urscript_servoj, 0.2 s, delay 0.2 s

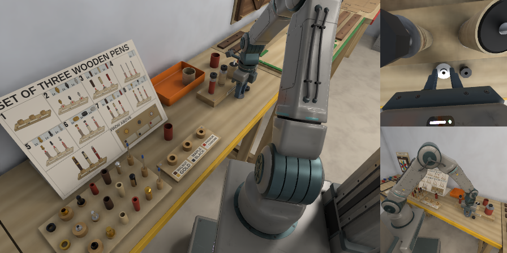R joints 86 39 10 103 -10 39 -44, 165 -501 876, 0 0 -100, -44 -90 0, 30. Torso joints 525. Base. Camera 217 312 1495, 12 -67 -73, -97 -23 5
servoj([1.4999, 0.6747, 0.1805, 1.8063, -0.1818, 0.6744, -0.7612])
rq_move(186)
set_torso([0.525])
set_base([0.000, 0.000, 0.0000])

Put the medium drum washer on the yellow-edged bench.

servoj([1.5014, 0.6497, 0.1857, 1.7962, -0.1736, 0.7083, -0.7656])
